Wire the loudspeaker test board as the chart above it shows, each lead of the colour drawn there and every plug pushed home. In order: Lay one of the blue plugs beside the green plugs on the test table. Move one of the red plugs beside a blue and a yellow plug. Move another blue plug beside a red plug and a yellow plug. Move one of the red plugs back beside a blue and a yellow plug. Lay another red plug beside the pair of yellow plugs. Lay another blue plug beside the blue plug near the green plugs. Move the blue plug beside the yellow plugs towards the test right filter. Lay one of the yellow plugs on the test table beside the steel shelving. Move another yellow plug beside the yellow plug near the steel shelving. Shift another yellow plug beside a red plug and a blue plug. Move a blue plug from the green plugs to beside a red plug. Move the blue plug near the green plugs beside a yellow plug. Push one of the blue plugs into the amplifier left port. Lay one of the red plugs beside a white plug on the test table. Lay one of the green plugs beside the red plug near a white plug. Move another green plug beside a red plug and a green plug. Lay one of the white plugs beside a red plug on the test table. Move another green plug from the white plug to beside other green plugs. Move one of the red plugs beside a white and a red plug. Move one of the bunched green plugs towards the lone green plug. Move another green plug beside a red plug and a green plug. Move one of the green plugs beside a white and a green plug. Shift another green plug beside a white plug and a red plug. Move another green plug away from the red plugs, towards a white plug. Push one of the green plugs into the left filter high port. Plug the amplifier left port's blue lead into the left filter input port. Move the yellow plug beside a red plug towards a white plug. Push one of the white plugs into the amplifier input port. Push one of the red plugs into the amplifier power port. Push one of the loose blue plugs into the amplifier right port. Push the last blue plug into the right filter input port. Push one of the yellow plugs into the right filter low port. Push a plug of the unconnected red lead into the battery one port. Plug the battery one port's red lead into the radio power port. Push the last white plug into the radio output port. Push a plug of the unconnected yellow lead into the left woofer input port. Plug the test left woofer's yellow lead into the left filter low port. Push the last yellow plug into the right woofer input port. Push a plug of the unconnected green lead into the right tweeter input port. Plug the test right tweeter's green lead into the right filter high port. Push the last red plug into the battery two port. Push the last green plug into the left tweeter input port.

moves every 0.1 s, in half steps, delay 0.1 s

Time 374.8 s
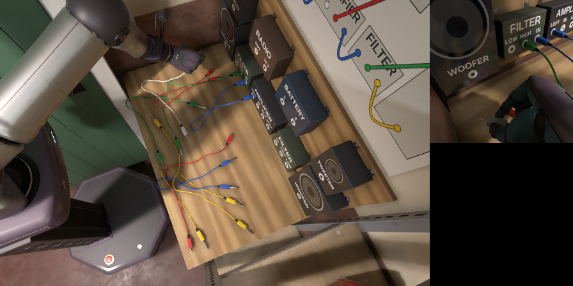C572 R497709397530576557588500453000t517537624i516557624m506545562r490543556l478542551e459596333

R495374456t500508498i501492498
R497378436500506500500
R500384420500508500500t501510497i502490497
R499396406500512500500t501512495i502488495
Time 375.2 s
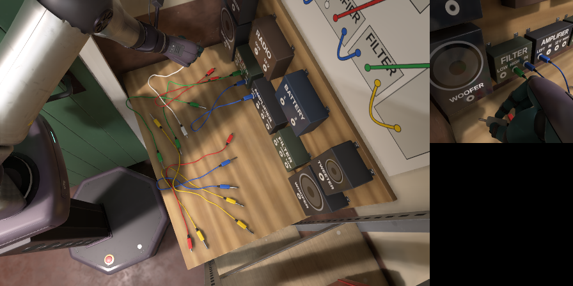C572 R496688390531576557587500451000t517537624i516557625m506545562r490543556l478542551e458579326

R498408393500514500500t501514494i503486494
R490424381500518500500t501516494i503484494
R483438374500522500500t500513495i502487495
R476454368500528500500t501515494i502484493
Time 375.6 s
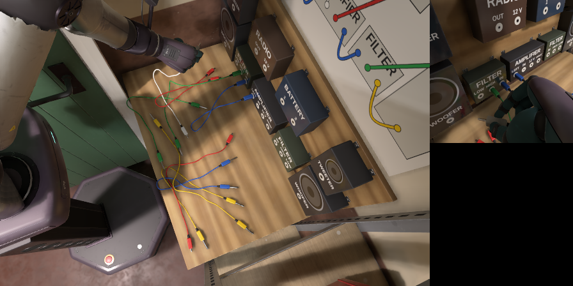C572 R496674374536576554583500445000t517537623i518557625m506545562r490543556l478542551e455564315

R473470366500534500500t501517493i502482492
R477490365498538500500
R487508365498542500500
R506532373498544500500t502518493i503483493
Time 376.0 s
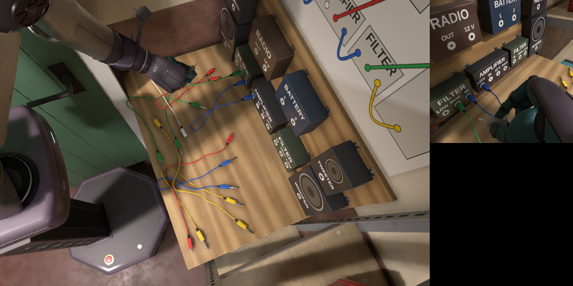C572 R493670353545576547572500431000t517537623i516556624m506545562r490543556l478542551e451555307

R524550382500542500500t502516494i503485494
R542566396500540500500t501514495i502487495
R551570411500536500500t499507498i501493498
R549562432500530500500i501494498
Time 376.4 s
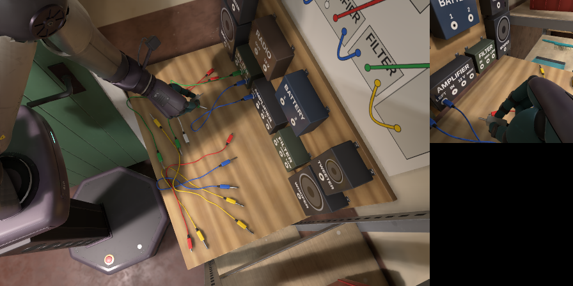C572 R497677335554576536555500417000t518537624i516557625m506545562r490543556l478542551e455558307

R538546453500522500500t499507498
R524528472
hold
Ri501492498
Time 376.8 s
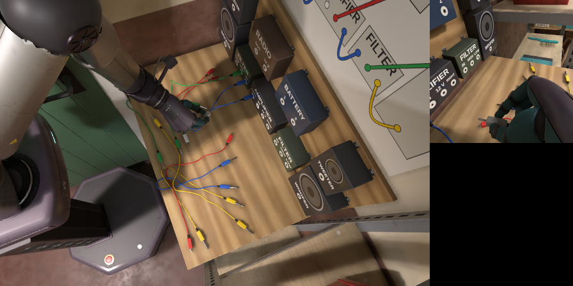C572 R503685328558576529545500411000t517536624i516557625m506545562r490543556l478542551e461565308

Rt501508498
hold
hold
hold
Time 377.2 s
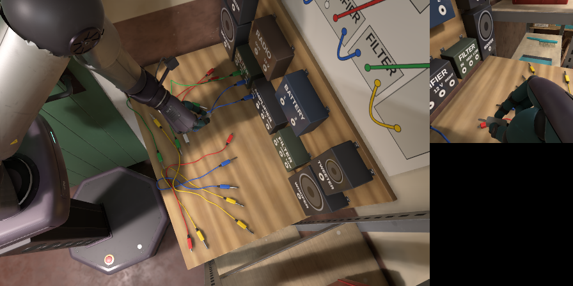C572 R503685327558576529545500411000t517536624i516557625m506545562r490543556l478542551e462565308

hold
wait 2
Rt499509498i501491497
hold
hold
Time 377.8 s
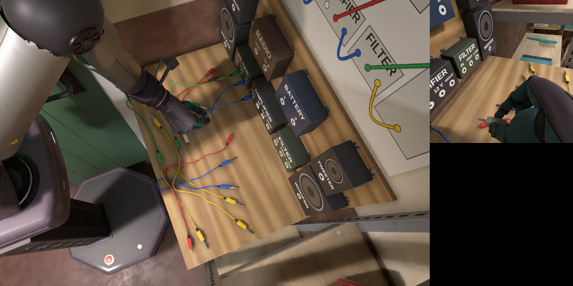C572 R503685327558576529545500411000t517537624i516557625m506545562r490543556l478542551e462565308

hold
hold
hold
R510496500500502500500
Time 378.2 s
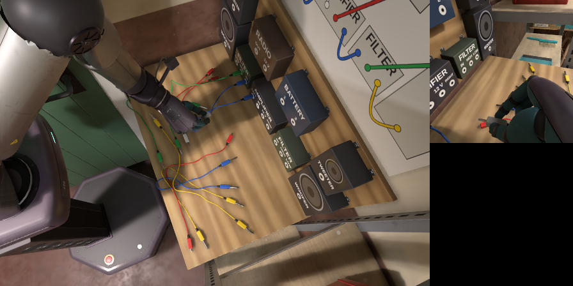C572 R503685327558576529545500411000t517537625i516557625m506545562r490543556l478542551e462565308

R523496507500506500500
R550496516500510502500
R572500527500516502500
R597506536500520502500
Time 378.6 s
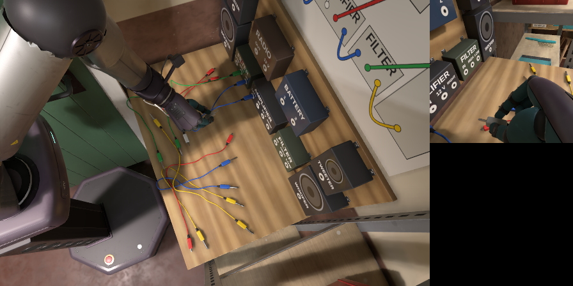C572 R508685329558577527542500409000t517537625i516557625m506545562r490543556l478542551e462566308

R610514543500522502500
R606526540500520502500
R595538536500516502500t501509497
R572546525500510502500t501511496i502489496
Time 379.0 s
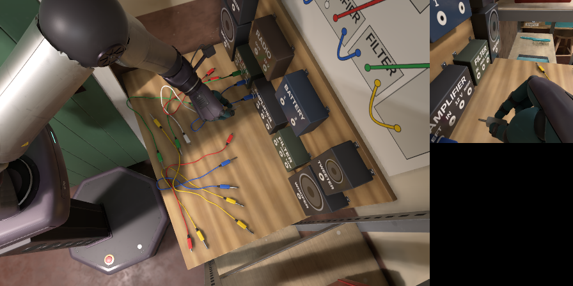C572 R524688336560578520532500405000t517537625i516557625m506545562r490543556l478542551e467573309

R551548519500506500500t501509497i502491497
R531540510t500511496i502489496
R517530506t499508497i501491497
R508518502
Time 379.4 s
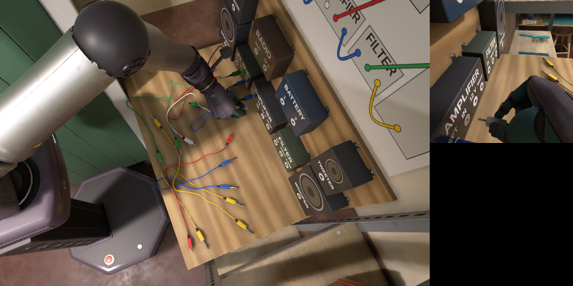C572 R533695339560578517528500404000t517537624i516557625m506545562r490543556l478542551e471583312

Rt500508497
hold
hold
hold
